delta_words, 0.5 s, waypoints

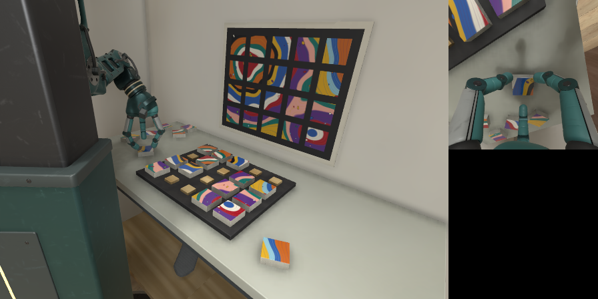R -239 304 706, 0 100 0, -99 0 17, 64, tips 0 -30 153, 25 15 153, -54 31 153. Base. Camera 1194, 2 41 91, 100 -6 0

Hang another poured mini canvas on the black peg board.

R down 24 away 2 open 1i500500500m499500500 B500500500
